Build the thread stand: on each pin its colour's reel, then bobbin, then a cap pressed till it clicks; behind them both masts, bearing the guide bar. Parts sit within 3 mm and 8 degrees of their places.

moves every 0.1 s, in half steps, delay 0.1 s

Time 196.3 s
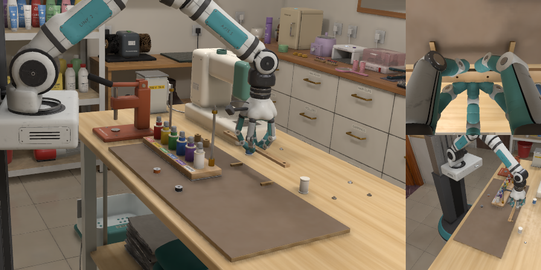C518 R544626627499600500542501591017t500478645i519491644m505516642r493509639l482500642e456512609

R447428529499500504500
R438440534i487514490m507487497l510487497
R431450539t500514493r502495497l510487498
R427454541497500503500
R426456542t499513493i487515490m508487497r502495496l510486497
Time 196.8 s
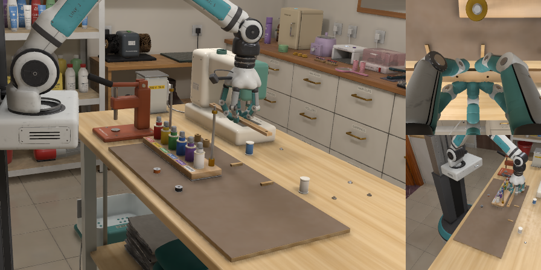C518 R528609636498600499542502591017t500477645i519491644m505516642r493508639l482499642e440500611

R427458544
R426458542500500503500t499513493i488515491m509487497r503495496
R427456541499500504500
R430456540
R431458539500500503500t499513493i489516491r503495496
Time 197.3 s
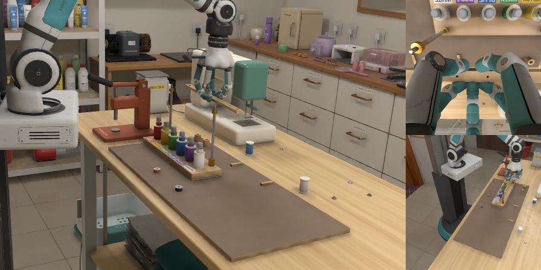C518 R509598648496600497542505590017t500477645i519491644m506516642r493508638l482499642e425493611

R442470532500500503500
R459486521
R478496510500500503500
Rt499513493i489517491m508487497r503494495
hold
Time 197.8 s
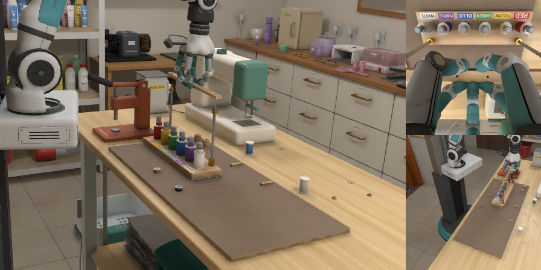C518 R498593655494600496542506590017t500477645i520491644m506516642r493508638l482499642e419491610

hold
R498506499
R498514499497500500500
R498520499
R499522502498500499500
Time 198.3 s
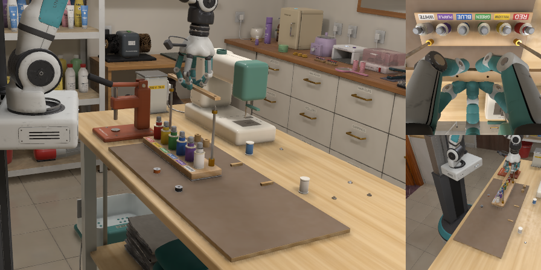C518 R498595655494600495542507590017t500477645i520491644m506516642r493507637l482499642e421492611

R498516499
R498510496i489517491m508486497
Rt499514492
R498500499
hold
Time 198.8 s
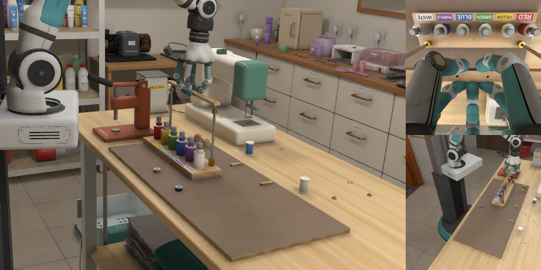C518 R498599655494600495542507590017t500477645i520491644m506516643r494507637l482499642e422492612

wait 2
R500498497
R500500497
R500504497
R498506496
R498506496
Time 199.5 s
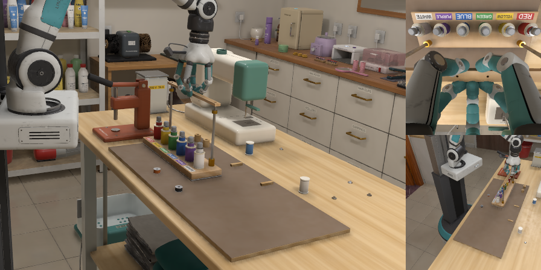C518 R498600655494600495542507590017t500477645i520491644m506516643r494507637l482499642e422493612

R498506499
R498506499
R497508497498498499500
R498508496
R498508499500500500500t499515492m508486496r503496497
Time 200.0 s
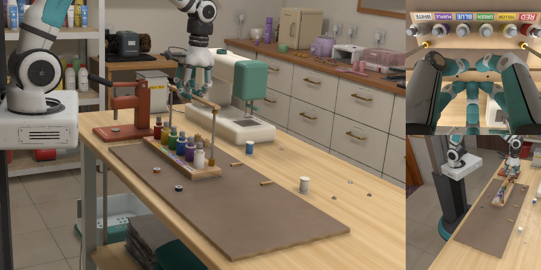C518 R498603655495600494542508591017t500477645i520491644m506516643r494507637l482499642e423493613

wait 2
R498500496
hold
Rt499511494i489510494m503491498r502497498l506494499
Rt500504498i497504498m502497499r501499499l502497499
Rt500499500i501500500m501500500r500501500l500499500
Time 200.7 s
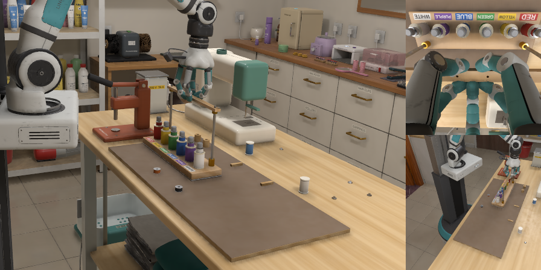C518 R498603655494600494542508591017t500477645i520491645m505516643r493507637l482499643e423493613

Rm501500500l499499500
Rt500499500i501501500m501501500r499501500
Ri501501500m502501500l499498500
Rt500498500i503501500m503503501r498503501l497498501
Rt500493500i509500500m510509502r493510504l491494502
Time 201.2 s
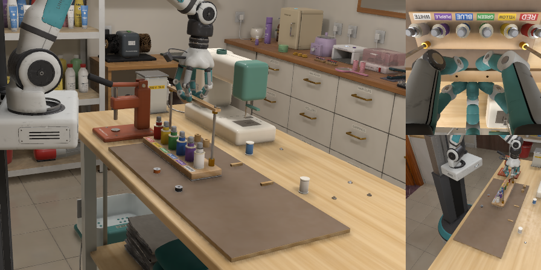C518 R498603655494600494542508591022t500474646i522490645m506518643r492509638l480499643e424493613

Rt500487500i515499501m516514503r489516507l483490503
Rt500488500i514498501m515512503r489517507l483489503
Rt500494501i508498501m509507502r491513505l490494502
Rr495508503l497498501
R498494499
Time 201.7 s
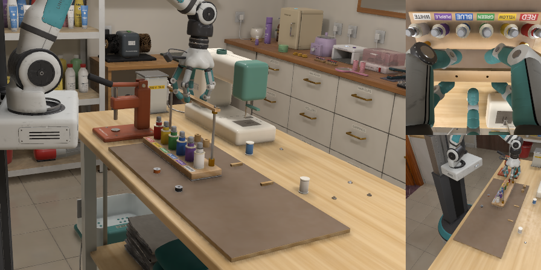C518 R498603655494600494542508591058t500462646i536488646m522531646r479528646l463489646e424493613

R500478500r498503501
R501456498
R488432490503500497500
R467418480504500495500
R446426468505500497500
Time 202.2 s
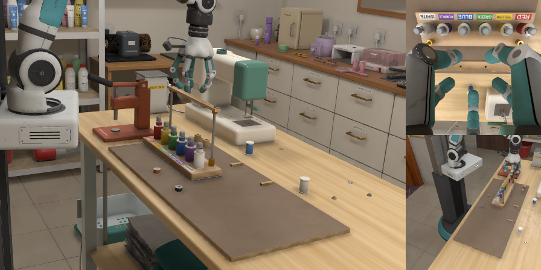C518 R495590654496600496542506591060t500462647i536488646m522531646r478531647l464489646e415490608

R435446462505500497500
R444468467505500497500l500499500
R462480476504500495500
R482490487503500497500
hold
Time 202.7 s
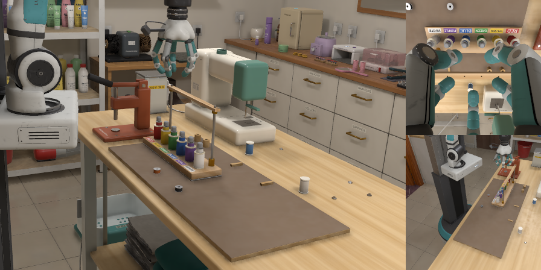C518 R483581647501600500542500591060t500462647i536488646m522531646r478531647l464488646e399487599

hold
hold
hold
hold
hold
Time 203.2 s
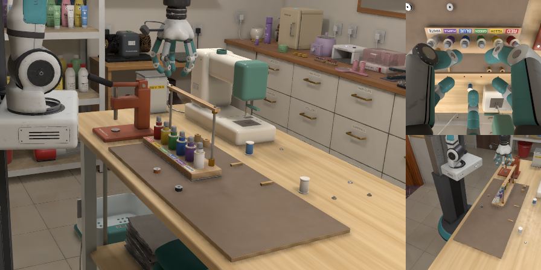C518 R483582647500600500542500591060t500462647i536488646m522531646r478531647l464488646e399487599

hold
hold
hold
hold
hold
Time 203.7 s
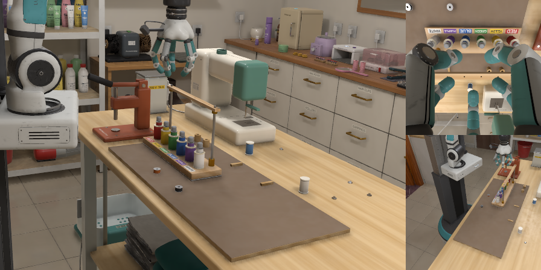C518 R483582647500600500542500591060t500462647i536488646m522531646r478531647l464488646e399487599

done
